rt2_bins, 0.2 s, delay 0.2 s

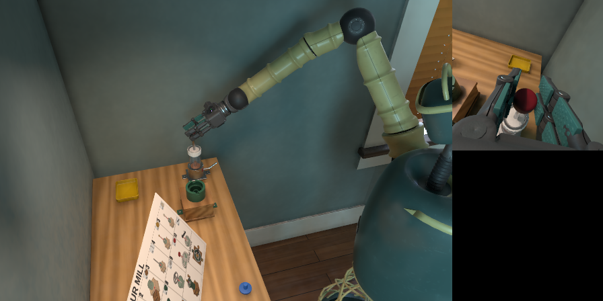R 887 -124 238, 67 53 -52, 62 -79 0, 32. Base. Camera 294 883 1099, 31 -71 -64, -92 -40 0

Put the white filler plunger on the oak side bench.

0 143 135 150 128 128 128 205 128 128 128
